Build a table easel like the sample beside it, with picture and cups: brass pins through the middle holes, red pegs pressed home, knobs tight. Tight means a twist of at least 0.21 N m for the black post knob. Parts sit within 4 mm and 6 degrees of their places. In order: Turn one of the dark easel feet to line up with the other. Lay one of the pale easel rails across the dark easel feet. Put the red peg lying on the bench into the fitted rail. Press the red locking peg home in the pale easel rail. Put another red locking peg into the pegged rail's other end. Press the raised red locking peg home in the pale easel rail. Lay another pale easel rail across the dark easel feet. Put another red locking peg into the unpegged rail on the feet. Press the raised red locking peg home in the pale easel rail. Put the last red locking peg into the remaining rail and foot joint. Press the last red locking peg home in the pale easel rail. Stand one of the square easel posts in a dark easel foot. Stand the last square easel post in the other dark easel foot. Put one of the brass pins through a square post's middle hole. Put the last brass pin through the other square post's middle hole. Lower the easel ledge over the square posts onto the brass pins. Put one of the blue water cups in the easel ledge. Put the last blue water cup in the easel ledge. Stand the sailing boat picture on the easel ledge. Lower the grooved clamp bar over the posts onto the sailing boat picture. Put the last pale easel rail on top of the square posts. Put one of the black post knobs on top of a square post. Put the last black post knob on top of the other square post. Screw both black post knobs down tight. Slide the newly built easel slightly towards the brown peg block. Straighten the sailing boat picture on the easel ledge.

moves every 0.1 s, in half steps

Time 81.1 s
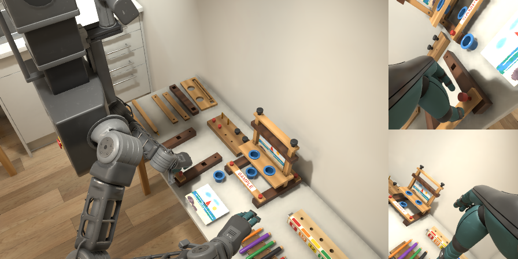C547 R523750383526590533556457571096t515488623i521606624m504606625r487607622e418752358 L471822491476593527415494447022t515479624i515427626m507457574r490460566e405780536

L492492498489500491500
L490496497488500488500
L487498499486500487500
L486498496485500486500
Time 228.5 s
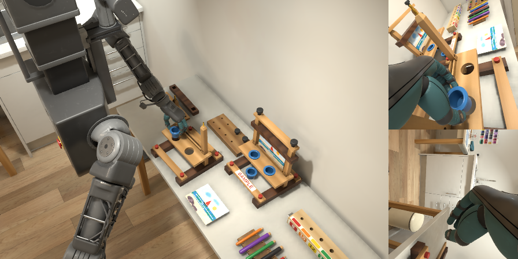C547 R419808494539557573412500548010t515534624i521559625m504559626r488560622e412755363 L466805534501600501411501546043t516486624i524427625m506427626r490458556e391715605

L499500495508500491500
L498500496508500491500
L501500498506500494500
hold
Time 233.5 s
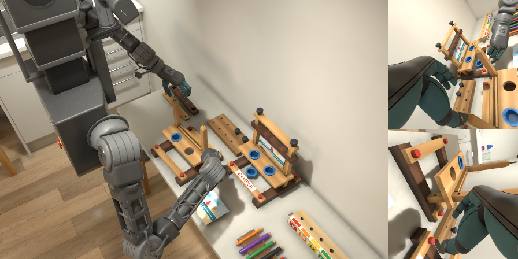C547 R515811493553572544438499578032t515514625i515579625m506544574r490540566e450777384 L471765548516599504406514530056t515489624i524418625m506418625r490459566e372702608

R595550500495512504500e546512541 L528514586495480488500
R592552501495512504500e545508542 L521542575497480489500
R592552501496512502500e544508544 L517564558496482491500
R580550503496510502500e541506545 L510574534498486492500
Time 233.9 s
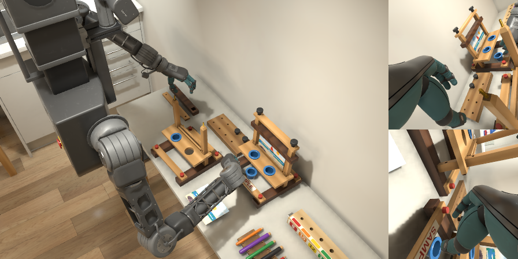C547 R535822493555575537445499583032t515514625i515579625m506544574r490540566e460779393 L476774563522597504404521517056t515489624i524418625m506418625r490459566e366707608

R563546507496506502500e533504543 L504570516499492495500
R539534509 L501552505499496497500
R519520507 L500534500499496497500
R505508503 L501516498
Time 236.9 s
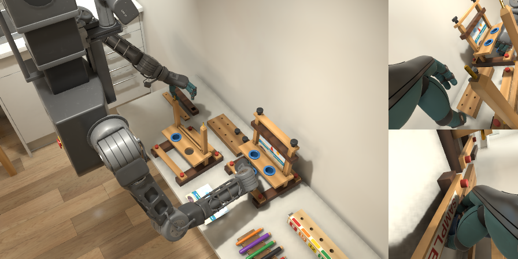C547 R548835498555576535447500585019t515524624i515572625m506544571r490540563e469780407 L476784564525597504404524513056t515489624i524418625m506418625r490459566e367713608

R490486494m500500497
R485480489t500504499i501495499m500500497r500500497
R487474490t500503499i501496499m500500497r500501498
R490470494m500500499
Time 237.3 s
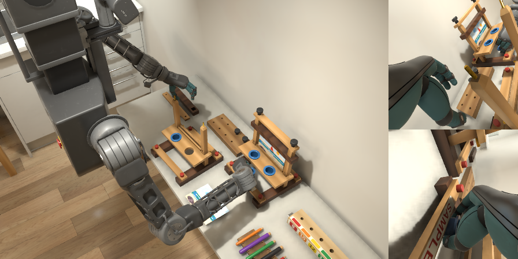C547 R546832496555576535447500585020t515523624i515571625m506544567r490541559e467780403 L476784563525597504404524513056t515489624i524418625m506418625r490459566e367713608

R490466497r500501500
R490466494i500497500m500500501r500500501
R485470489
R481470489
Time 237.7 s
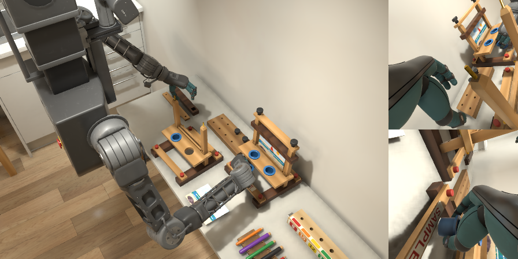C547 R543825495555576535447500585020t515523624i515572625m506544568r490541560e466779399 L476784563525597504404524513056t515489624i524418625m506418625r490459566e367713608

R465466489
R438460487
R413460486e443500455
R399464487e433498456
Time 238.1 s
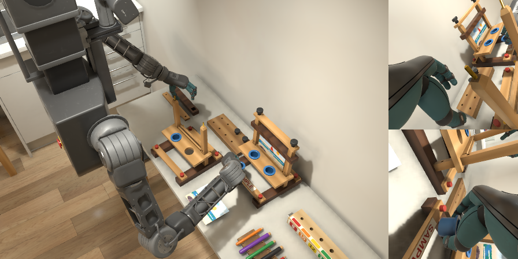C547 R531817492555576535447500585020t515523624i515572625m506544568r490541560e459778391 L476784563525597504404524513056t515489624i524418625m506418625r490459566e367713608

R394466491t500504500i500496499e430496457
R393466493e430492461
R392468499e428492472
R393468509e429494482
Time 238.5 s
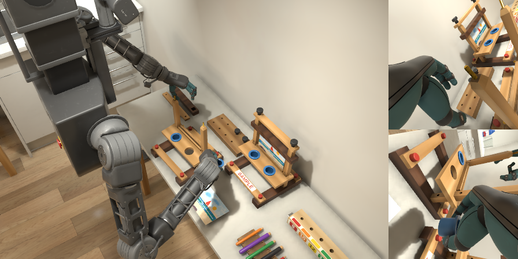C547 R508810491555576535447500585020t515523624i515571625m506544568r490541560e443777383 L476784563525597504404524513056t515489624i524418625m506418625r490459566e367713608

R395468522e432500497
R397468533e435506513
R411472552e443514538
R432480576e462526568
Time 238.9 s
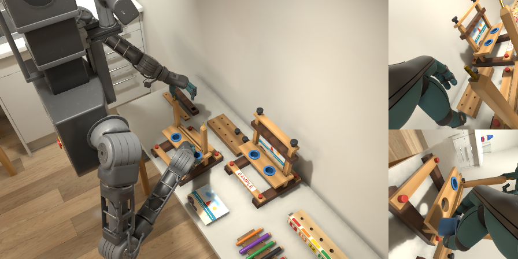C547 R487803497555576535447499585020t515523624i515571625m506544568r490541560e430778386 L476784563524597504404524513056t515489624i524418625m506418625r490459566e367713608

R458494587e482530578
R480514578500498500500e503526567
R492526553e521514535
R498526524e527504505
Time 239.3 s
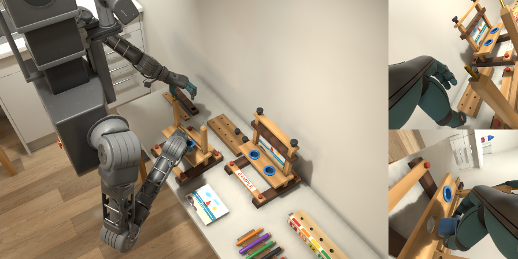C547 R481805513555576535446500584020t515523624i515571625m506544568r490541560e429783399 L476784564525597505404524513056t515489624i524418625m506418625r490459566e367713608

R500518504e519500491
R501510498e510500492
R500504500
hold
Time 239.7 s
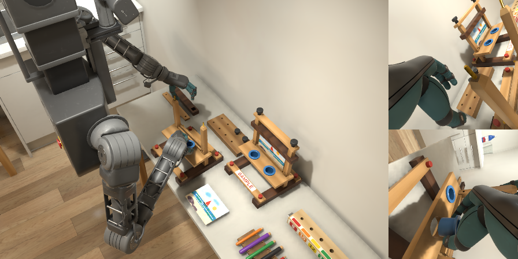C547 R481807514555576535446499584020t515523624i515571625m506544568r490541560e432783398 L476784563525597504404524513056t515489624i524418625m506418625r490459566e367713608

hold
hold
R500500500504500498500
R498500499506500494500
R497502498509500489500
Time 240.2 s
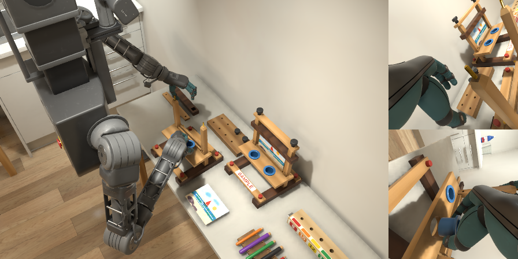C547 R481807514556574537446499584020t515523624i515571625m506544568r490541560e431783396 L476784563525597504404524513056t515489624i524418625m506418625r490459566e367713608

R497502498513500486500
R499504497514500485500
R499504497513500486500
R498502499511500490500
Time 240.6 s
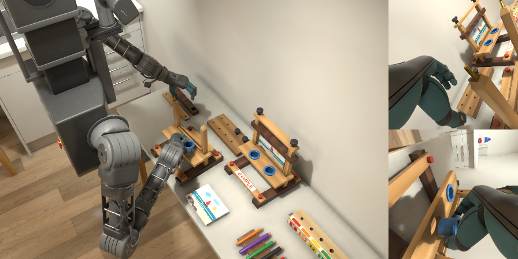C547 R481808513563565543446496584020t515523624i515571625m506544568r490541560e429781391 L476784563525597504404524513056t515489624i524418625m506418625r490459566e367713608

R498500499506500494500
hold
R500500500501500498500
hold
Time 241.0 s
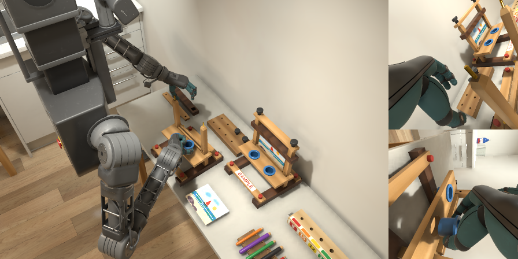C547 R481808513565561545446496584020t515523624i515571625m506544568r490541560e429780390 L476784564525597504404524513056t515489624i524418625m506418625r490459566e367713608

hold
hold
R501506498502500501500
R499514497504500500500
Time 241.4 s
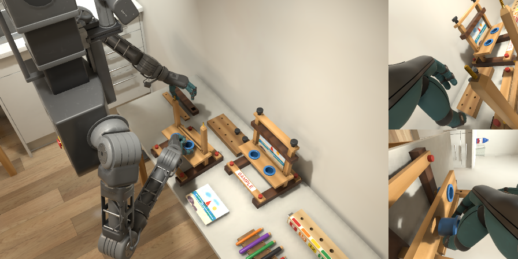C547 R481809513565561546446495584020t515523624i515571625m506544568r490541560e429780389 L476784564525597504404524513056t515489624i524418625m506418625r490459566e367713608

R499522497
R500526500
R500520500
R500510500
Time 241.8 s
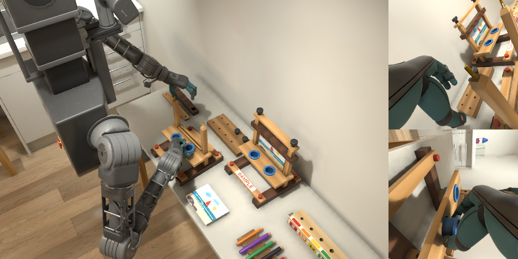C547 R481813513565560546446494584020t515523624i515571625m506544568r490541560e430779388 L476784564525597504404524513056t515489624i524418625m506418625r490459566e367713608

hold
R499502502
hold
hold
Rt501503500i501497500
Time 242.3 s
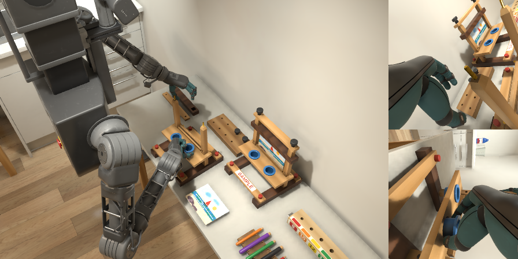C547 R481813513565560546446494584020t514523624i515571625m506544568r490541560e430779388 L476784563525597504404524513056t515489624i524418625m506418625r490459566e367713608

Rt500501500i500499500
Rt500499500i500501500
Rt500497500i499503500
Rt500495500i500505500
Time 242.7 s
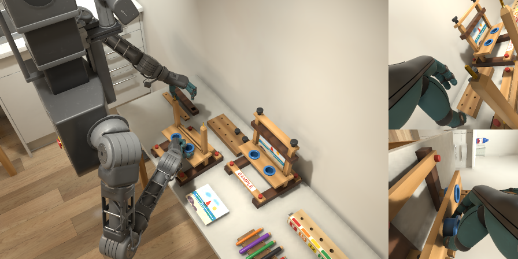C547 R480813513565560546446494584022t513522624i515573625m506544568r490541560e430779388 L476784563525597504404524513056t515489624i524418625m506418625r490459566e367713608

Rt501488500i500510500m500500503r500499503
Rt502487500m500500505r500499504
Rt502489499r500500504
Rt502494499i500501500m500500503r500500503
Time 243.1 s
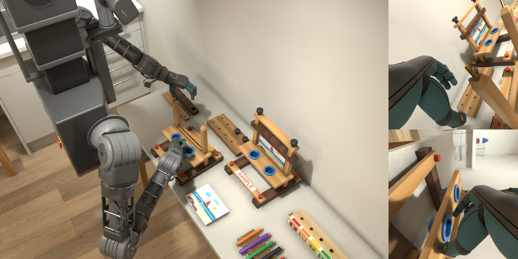C547 R481813513565560546446494584039t514509624i515583625m506544572r490540564e430779388 L476784564525597504404524513056t515489624i524418625m506418625r490459566e367713608

Rt502497499
R500498500t502499500m500500501
R500482500t502500501m500500501e491500504
R500464500t502502501
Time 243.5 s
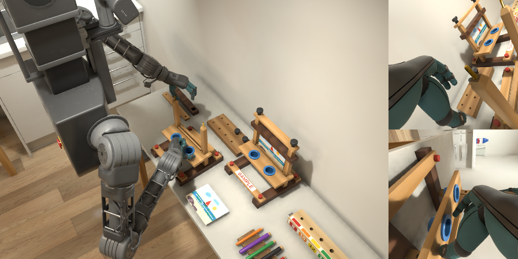C547 R481812513565561546446494584042t516507624i515582625m506544574r490540566e429779388 L476784563525597504404524513056t515489624i524418625m506418625r490459566e367713608

R500454500t500504501
R501456498t499504500
R500472500
hold
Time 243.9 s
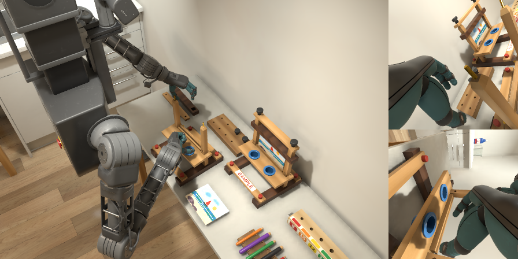C547 R480804513565561546446494584037t515511624i515582625m506544574r490540566e428780389 L476784563525597504404524513056t515489624i524418625m506418625r490459566e367713608

hold
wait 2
Rt500494501i500508499m500501505r500500502
Rt500479499i502524495m498512524r499502516
Rt499465491i504536488m497546539r498525542
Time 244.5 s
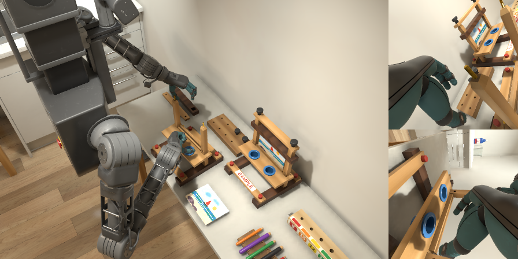C547 R480804513565560546446494584051t515503625i515593624m506546584r490540571e428780389 L476784563525597504404524513056t515489624i524418625m506418625r490459566e367713608

Rt498463484i505533486m498576528r498562545
Rt499474484i504524487m500572507r499586518
Rt501487489m501542493
hold
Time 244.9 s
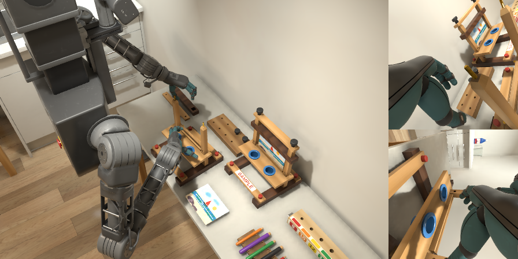C547 R480804513565560546446494584096t514465608i520629608m504627610r488622610e428780389 L476784563525597504404524513056t515489624i524418625m506418625r490459566e367713608

Rr500509495
R501500498t500504504i500493505m500494505r500496504
R501502491497496501500t500511509m500490509r500490508
R499504481493490500500i500494505m500495504r500494505
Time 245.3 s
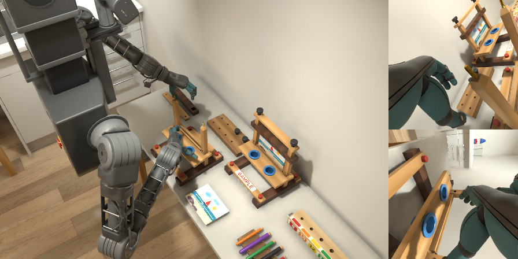C547 R480804513564561546445494583096t515468611i521625611m504624614r488625610e429779388 L476784564525597504404524513056t515489624i524418625m506418625r490459566e367713608

R500506468487480502500t500502502i501496504m500495504r500495504
R499508458482474503500t500499500i501496504e575480456
R501510452479470504500t500499499e582474455
R498510452479468504500t500502501i500498501e582468460
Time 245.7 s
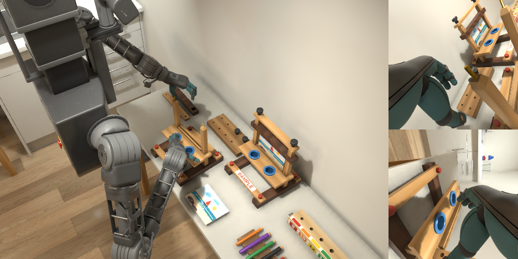C547 R480806504555568549432503573096t515472614i521620616m504620618r488620614e444775380 L476784563525597504404524513056t515489624i524418625m506418625r490459566e367713608

R500510453479468504500t500500499i500498501
R504512454478470506500t500502501i500499500
R506514455478470506500t500501501
R506514457479470504500
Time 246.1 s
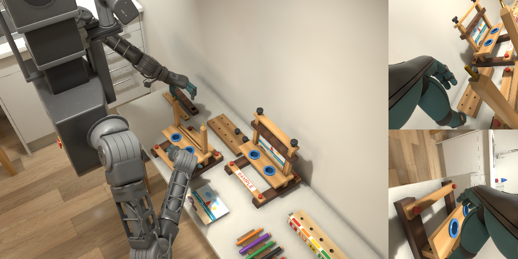C547 R480809494542577549417511554096t515475615i521618616m504619618r488620614e460768373 L476784563525597504404524513056t515489624i524418625m506418625r490459566e367713608

R506514457481470505500
R510514459479470504500
R513516461479470504500
R514516464479468504500
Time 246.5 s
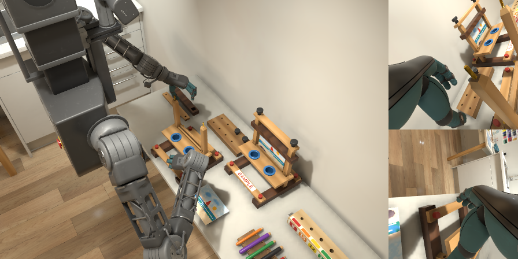C547 R481812486529585545407515533096t515475615i521618616m504619618r488620614e470762373 L476784563525597504404524513056t515489624i524418625m506418625r490459566e367713608

R514516464479468504500
R518516464479470504500
R520518465478470506500
R521518468478470506500
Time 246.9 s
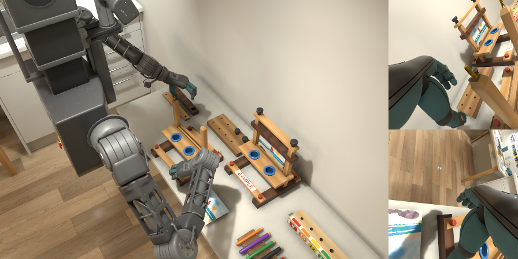C547 R484816478517592536401515508096t515475615i521618616m504619618r488620614e478761376 L476784563525597505404524513056t515489624i524418625m506418625r490459566e367713608

R522518471479470504500
R523518469479470504500
R526520471479470504500
R530520473479470504500
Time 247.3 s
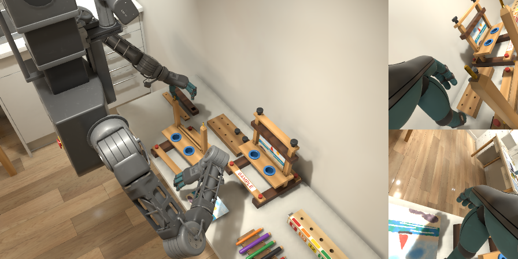C547 R489820471507597525402512484096t515475615i521618616m504619618r488620614e483761382 L476784563525597505404524513056t515489624i524418625m506418625r490459566e367713608

R530522476479470504500
R532522477477470503500
R534524478477470503500
R534526481480470502500e534492541
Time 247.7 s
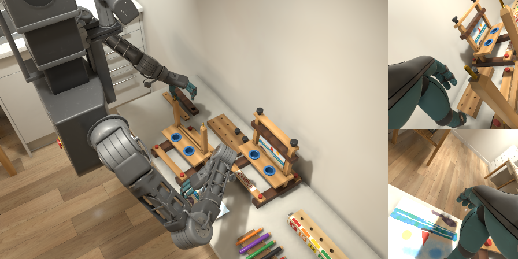C547 R495825465501599510408505461096t515475615i521618616m504619618r488620614e489762391 L476784564525597505404524513056t515489624i524418625m506418625r490459566e367713608

R530532480482472503500e538486538
R526536483485478503500e531488534
R515534490490488501500e515496525
R504524498
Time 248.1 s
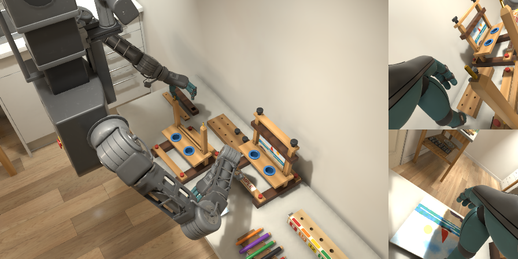C547 R501832461498600500415498447096t515475615i521618616m504619618r488620614e495760398 L476784564525597505404524513056t515489624i524418625m506418625r490459566e367713608

R500512500
hold
hold
hold
R500506500
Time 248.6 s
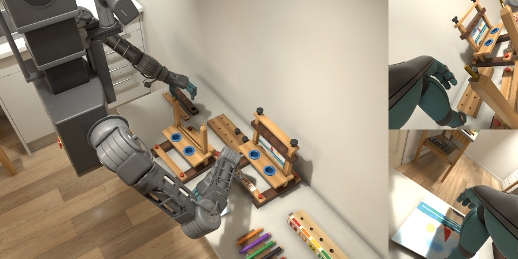C547 R501834461498600499415498447096t515475615i521618616m504619618r488620614e495760398 L476784563525597504404524513056t515489624i524418625m506418625r490459566e367713608

R500512500
R498522499
R498528499
R498524499
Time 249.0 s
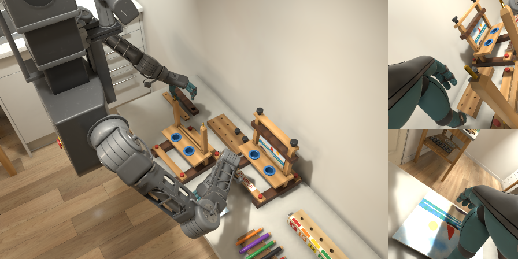C547 R501838461498600499415498447096t515475615i521618616m504619618r488620614e494762399 L476784563525597504404524513056t515489624i524418625m506418625r490459566e367713608

R499516502
R500508500
hold
hold
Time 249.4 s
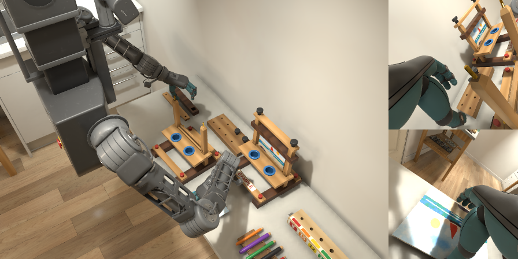C547 R501840461498600499415498447096t515475615i521618616m504619618r488620614e493762400 L476784563525597504404524513056t515489624i524418625m506418625r490459566e367713608

hold
Rt500502502i500496503m500494504r500495504 Lt500494500i499506500m500506500
Rt500505503 Lt500488500i499512500m500512500
Ri500495503m500494503r500494504 Lt500488500i500512500m500512500
Ri500494503m500494503r500493504 Lt500497501i500501500m500501500
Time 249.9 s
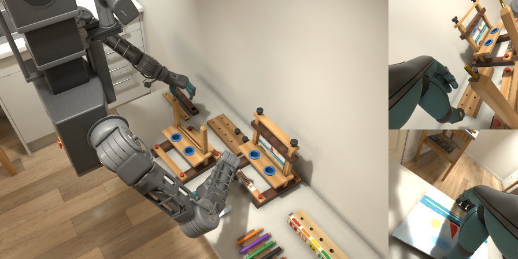C547 R501840461498600499415498447096t515478618i521614619m504613621r488615618e493762400 L476784563525597504404524513036t515479624i523428626m506428625r490459566e367713608

Rt500503501i500495503m500495503r500493503 Lt500497499i500502499m500502499r500500499
Rt500502501m500495502r500493503 Lt500498500i500504500m500504500r500501500
Rt500503502i500496503m500495502r500494501 Lt500496500i500505500m500505500
Rt500498499i500501500m500495501r499500500 Lt500500501i500499500m500499500
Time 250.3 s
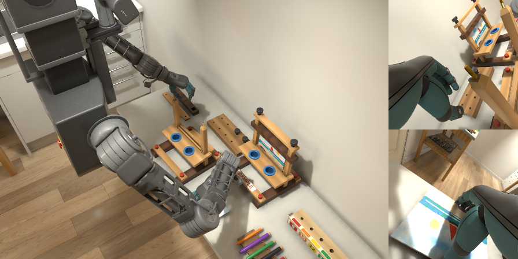C547 R501840461498600499415498447096t515480619i521610622m504608624r488608621e493762400 L476784563525597504404524513029t515476624i524432625m506432625r490460566e367713608

Rt500503501i500498501m500501500r500501500 Lt500494499i500502499m500502499r500500499
Rt499508502i500496501m500501499r500497501 Lt500500499i500501500m501500500r500499500
Rt499513504i500493502m500499500r500499500 Lt500496499i500503500m500503500
Rt499510503m500497501r500498501 Lt501494499i500503500m500503500r500500498
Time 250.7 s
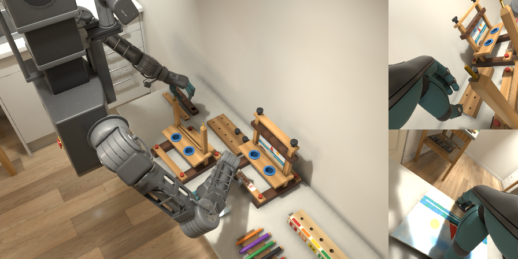C547 R501840461498600499415498447096t516483620i521610622m504608624r487609621e493762400 L476784564525597504404524513026t515473624i524433625m507432625r490459566e367713608

R500498500t499508502m500496501r500498501 Lt501492499i499504499m499504499r500500497
R498486499t499506502i500492503r500497501 L506492497499496502500t500503501i500499500m500499500r500500501
R493468500501500498500r500495501 L514484492497492505500
R471448506506498490500 L526470483497486510500
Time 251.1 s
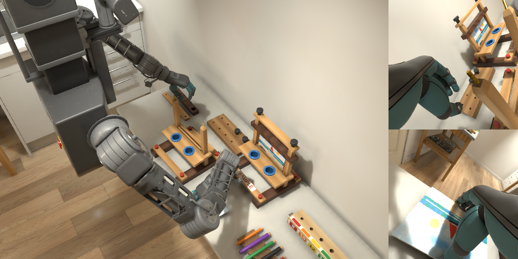C547 R500837461499600500415499447096t516483620i521610622m504608624r487609621e494761399 L478783563523597504403522510023t515472624i523434625m506433625r490460566e369713608

R444436513512498484500 L535458476495482513500
R418438517516498477500t498507501r500498501 L536456470493478517500
R409444521519500472500 L536458466493476519500
R408450527521500468500 L529466462493476519500
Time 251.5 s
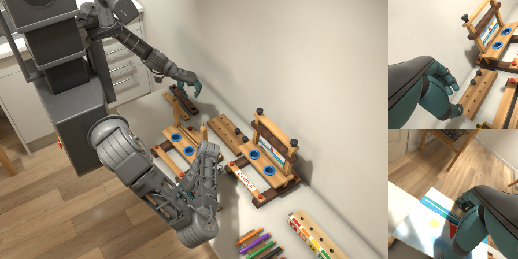C547 R485824465516598510417519447096t516483620i521610622m504608624r487609621e492759390 L485774557511599502401511494026t515474624i524433625m506433625r490459566e383709608

R415452534521498468500i500491503r501496501 L524472459493476517500
R424456543523496469500 L517480455493476517500
R434460549522498471500 L512488452493476519500e572484480
R444462553520498470500e483536541 L505496445493476519500e570486476
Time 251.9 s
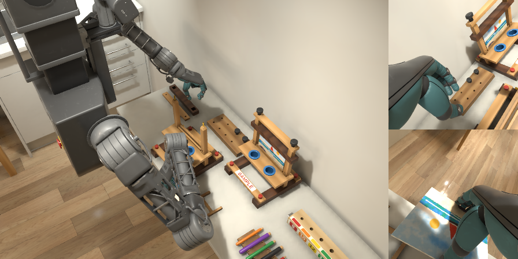C547 R470815474537589526426545451096t516483620i521610622m504608624r488609621e488762391 L488770547498600498403497477026t515474624i524433625m506433625r490459566e399706604

R452464558521498468500t497505502 L498502443493476517500
R460466565523498469500 L490508438493476517500
R468466567523498469500 L486508434493476517500
R476472572521498468500t499508502i499494502r500498501 L479512430492476518500
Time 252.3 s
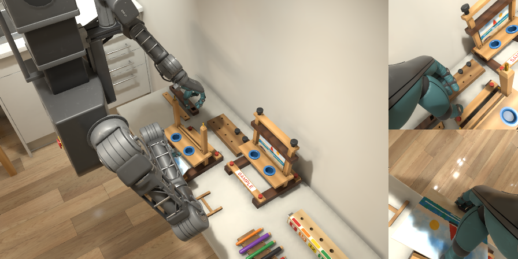C547 R462807488556573539440568459096t514481620i522609622m504607625r488608621e485770404 L486771534487599491410484460026t515474624i524433625m506433625r490459566e412706598

R484476579521498468500 L469518426492476518500
R496480586521498468500 L465522426493478517500
R506480589521498468500t499506501i500492502r500495501 L464522428494480515500
R510484589520498470500 L471526446496486511500
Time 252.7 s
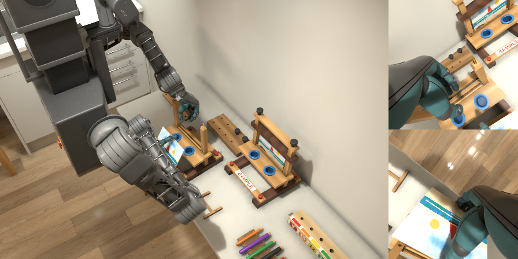C547 R461801506570551550459586470096t515483620i521610622m504608624r488609621e484774421 L479775518477596483420471447026t515474624i524433625m506433625r490459566e423709591

R513486584518498473500 L478532466498492508500
R512490563514498480500 L488526486
R507494539509498489500i500492503r500497501 L494516494
R504498516505500496500 L498508496
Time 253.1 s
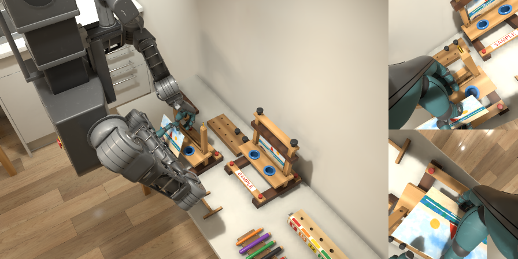C547 R464798519576535555472594479096t515483620i521610622m504608624r487609621e484773432 L476780513474595481423468445026t515474624i524433625m506433625r490459566e425712588

R501500505
R500500500500500500500
hold
hold
R500500500 L500506500
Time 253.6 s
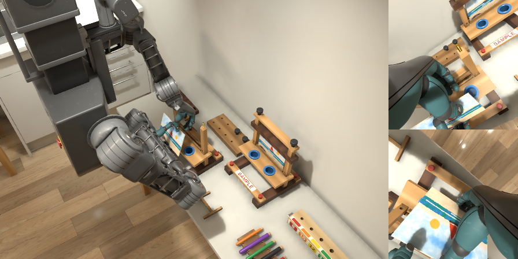C547 R464798520576534555473594479096t515483620i521610622m504608624r487609621e483773433 L475780513474595481423468445026t515474624i524433625m506433625r490459566e426713588

L499516497501498503500
L497526494
R500500500 L495530493
L493528496
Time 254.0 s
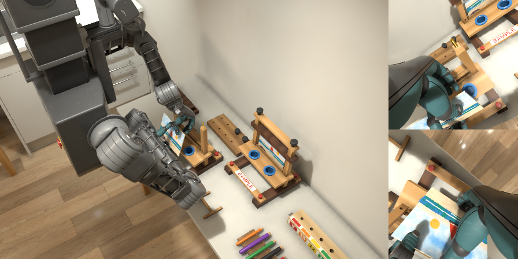C547 R464798520576534555473594479096t515483620i521610622m504608624r487609621e483773433 L475785512473594481424467444026t515474624i524433625m506433625r490459566e427715587

L495518497
L498508499
hold
hold
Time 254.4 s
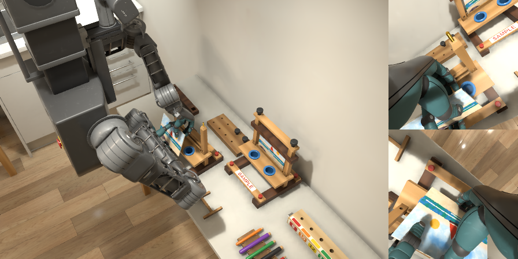C547 R464798520576534555473594479096t515483620i521610622m504608624r487609621e483773433 L474787512473594481424467444026t515474624i524433625m506433625r490459566e427716587

L500500500
Lt500495500i500504500m500504500
hold
Lt500495500i500504500m500504500
Lt500496500i500504500m500504500
